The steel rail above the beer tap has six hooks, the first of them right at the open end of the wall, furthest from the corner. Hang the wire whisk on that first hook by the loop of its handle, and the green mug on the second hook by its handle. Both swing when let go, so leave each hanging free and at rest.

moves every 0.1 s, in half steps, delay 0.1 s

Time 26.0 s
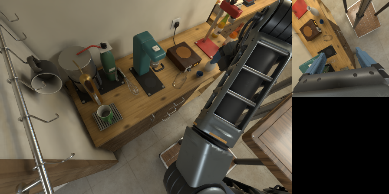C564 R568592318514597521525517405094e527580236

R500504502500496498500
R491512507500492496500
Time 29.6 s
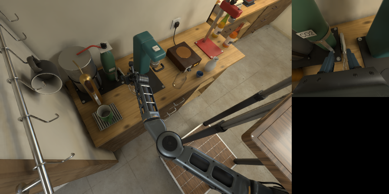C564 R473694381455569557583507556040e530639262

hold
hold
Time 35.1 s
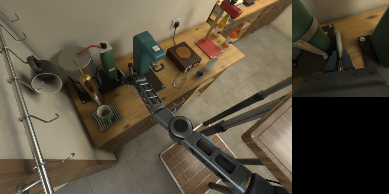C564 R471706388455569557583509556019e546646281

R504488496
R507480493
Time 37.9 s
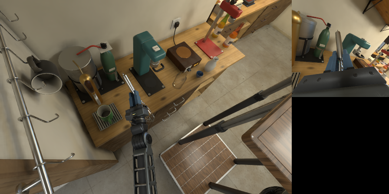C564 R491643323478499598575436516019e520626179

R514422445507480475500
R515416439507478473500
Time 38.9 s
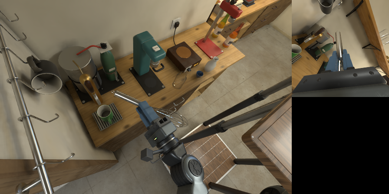C564 R499599288441505581523406523019e547578153

R511428435516486480500e539526438
R505436432524492484500e530560431
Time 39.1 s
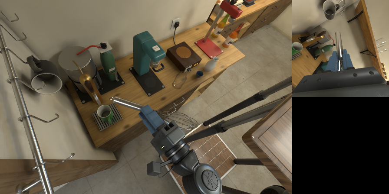C564 R500593282438506578516404521019e550577150

R497444431529496489500e521582434
R493450431535500494500e519598438
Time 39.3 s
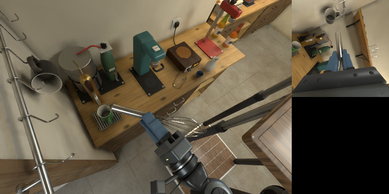C564 R500585272436500577510401509019e555587139

R493454431537502496500e518606444
R489458430534502498500
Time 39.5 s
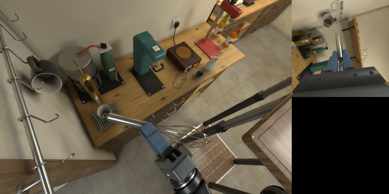C564 R499580265437491577508400495019e557598133

R487462434530502497500
R482470446524502499500
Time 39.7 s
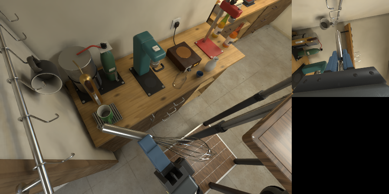C564 R498577259437484576507401486019e558603131

R478478459516500500500
R479488474508500499500
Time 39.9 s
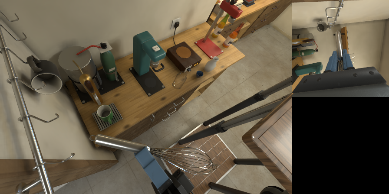C564 R496574252437478575507403477019e561614128

R483494486
R490498495502500500500
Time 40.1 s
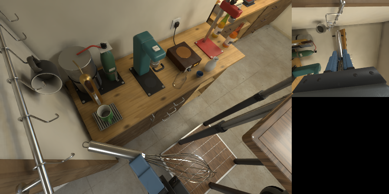C564 R494574250437477574506403475019e561614127

R498498500
hold
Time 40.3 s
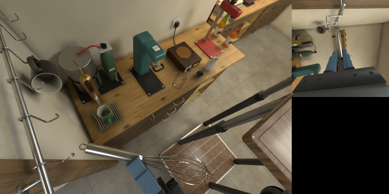C564 R493574250437476574507403475019e561616127

hold
hold
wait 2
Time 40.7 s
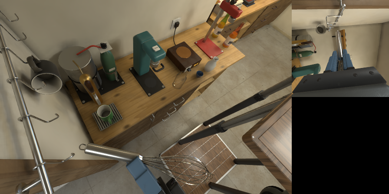C564 R493574250437476574507403475019e561615127

R502498504
hold
hold
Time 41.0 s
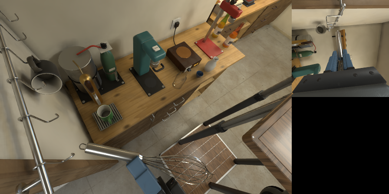C564 R493574250437476574507403475019e561616127

hold
R498498500
R492500497
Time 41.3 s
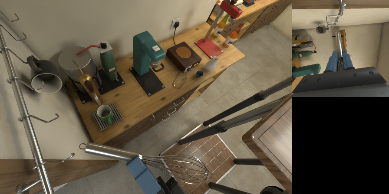C564 R493574250437476574507403475019e561616127

R487502495
R483504492
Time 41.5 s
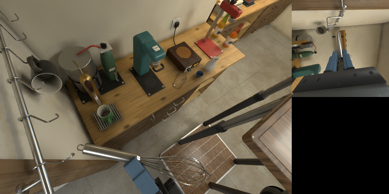C564 R491575249437476574507403475019e561616127

R481504490
R483504490
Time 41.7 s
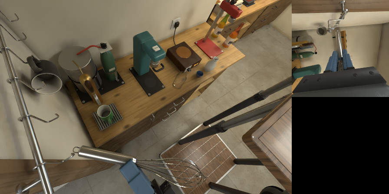C564 R489576248437476574507403475019e561617127

R488506495
R496506500
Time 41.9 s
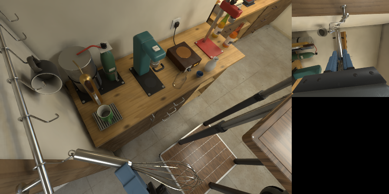C564 R487576247437476574507403475019e562617127

R500506502
R502508502
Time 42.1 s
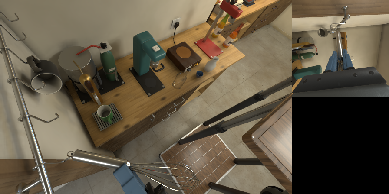C564 R487577246437476574507403475019e562618127

R502510502500500502500
R502510502
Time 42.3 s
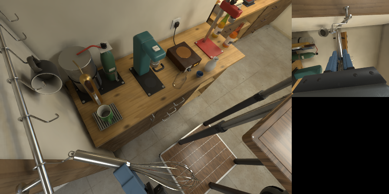C564 R487579246437476574507403475019e562620127

R502510504500498504500
R502512504499496508500
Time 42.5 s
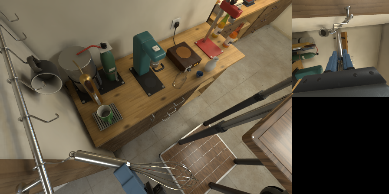C564 R487580247437476574508403475019e561622127

R501516506498496514500
R499518506498494518500
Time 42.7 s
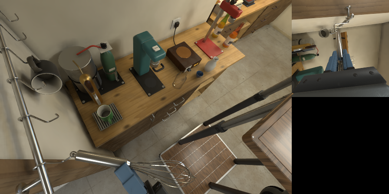C564 R487583247437473573513404476019e560628128

R497518508498490522500
R497520510497488526500
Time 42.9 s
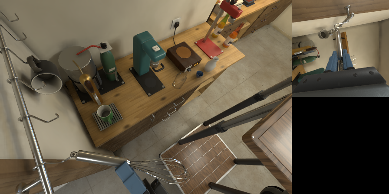C564 R486584247437470572519405477019e559631129

R495522510497488530500
R493522507497490530500
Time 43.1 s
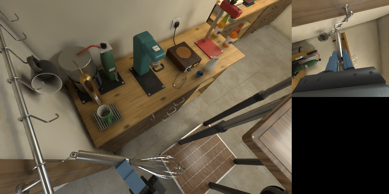C564 R486587248437465569530407480019e557640131

R491522507497490530500
R489522509497488532500
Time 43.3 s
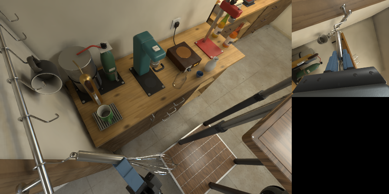C564 R484590249439459568541411483019e556649135

R487520509497486532500
R487520507497486532500
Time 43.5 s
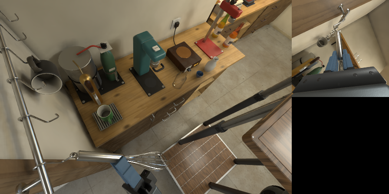C564 R483593250441453565552416487019e555659140

R485520506497488532500
R483518504497488532500
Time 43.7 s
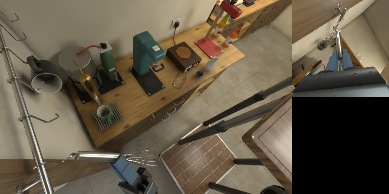C564 R481595250444447564563423491019e555668145

R481516504497488532500
R481514504497488530500
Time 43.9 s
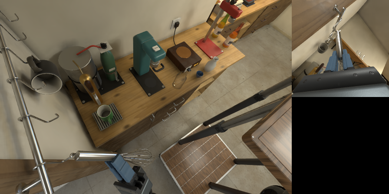C564 R479598251448442562572431496019e556677152

R479512504497488530500
R480510502497488530500
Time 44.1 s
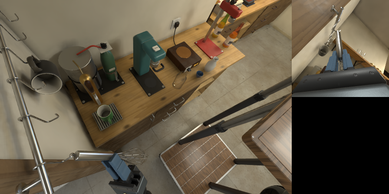C564 R477599251452438562579439500019e556685160

R476512501497488530500
R474510499499486530500
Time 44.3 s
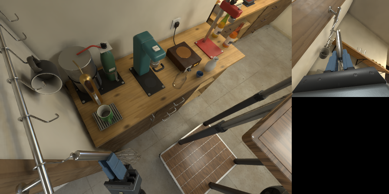C564 R474602251459432561588452506019e557696175

R474508499499486528500
R472506499499486526500
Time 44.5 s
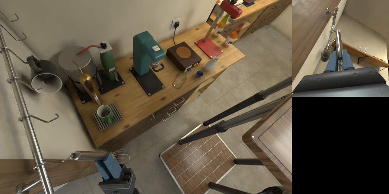C564 R471603251464429560592462511019e556699185

R474504497499488528500
R474502495499488530500
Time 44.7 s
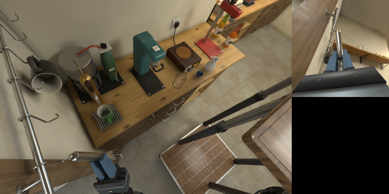C564 R468604251467427560594469515019e556700188

R474500497497488530500
R476498497497488528500
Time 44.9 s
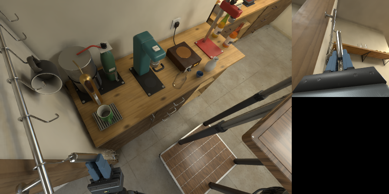C564 R465605251473424559596481519019e553699193

R478498496497490526500
R480498496498490522500
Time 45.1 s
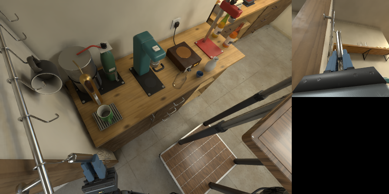C564 R462605250478423559597491524019e550698196

R488498499498494514500
R496498500499498506500
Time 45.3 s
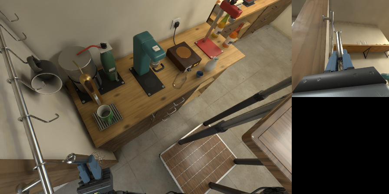C564 R460606250483422560596499527019e547695198

hold
hold
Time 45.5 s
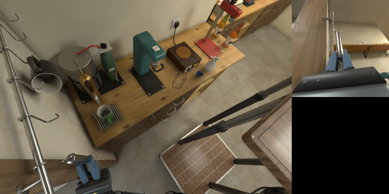C564 R460606249483422560596500527019e547695199

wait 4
R504496498
hold
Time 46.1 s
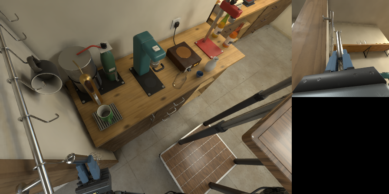C564 R460606250483422560596500527019e547695199

R502496500
hold
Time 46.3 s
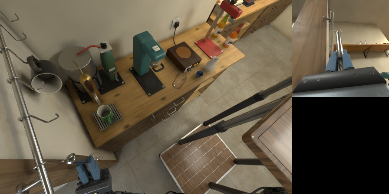C564 R460606249483422560596500527019e547695198

hold
R502500502
R502502502500500500531
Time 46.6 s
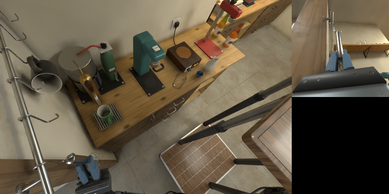C564 R460606249483422560596500527019e547695199

R502500502
hold
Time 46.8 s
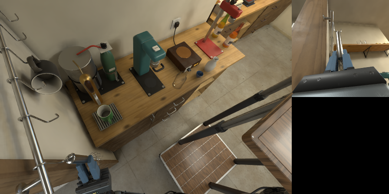C564 R459606250483422560596500527019e547695199

hold
hold
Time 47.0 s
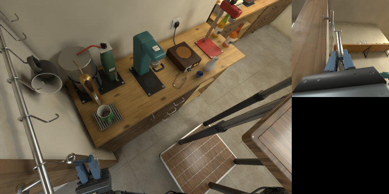C564 R459606250483422560596500527031e547695199

hold
hold
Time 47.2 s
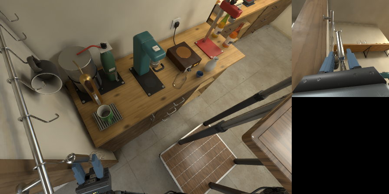C564 R459606250483422560596500527045e547695199

hold
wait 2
R505496492
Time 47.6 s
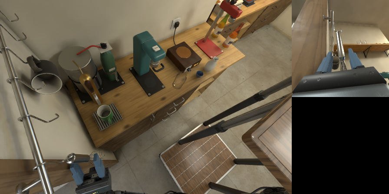C564 R459606250483422560596500527050e547695199

R508494485
R511490469
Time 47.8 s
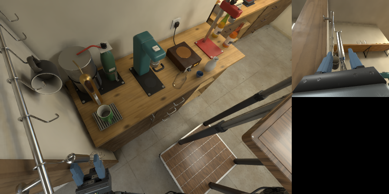C564 R460606248483422560596500527050e547695198

R515488457
R521488452496500500500
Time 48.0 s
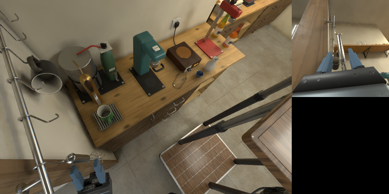C564 R461605245483422560596500527050e548695197

R529492457492500495500
R537496472489502491500
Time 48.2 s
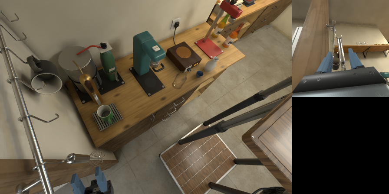C564 R463605240482423561596499527050e549696193

R543502493485504486500
R549506509480504482500
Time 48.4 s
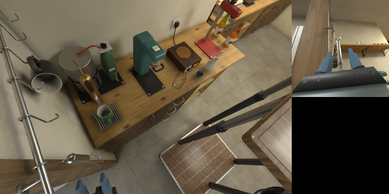C564 R468605237479428566596495526050e554698187

R554510520474504477500
R558512524473506475500
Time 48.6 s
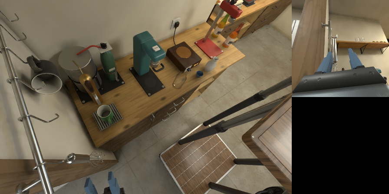C564 R473606239475434571596491526050e556699184

R558512526472506477540
R558514526472506477540
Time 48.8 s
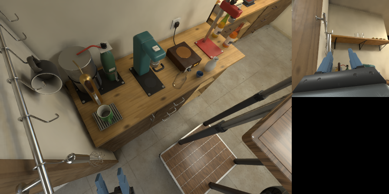C564 R480608242470446579595482525050e562698172

R558516526472504477540
R551518528472502477540
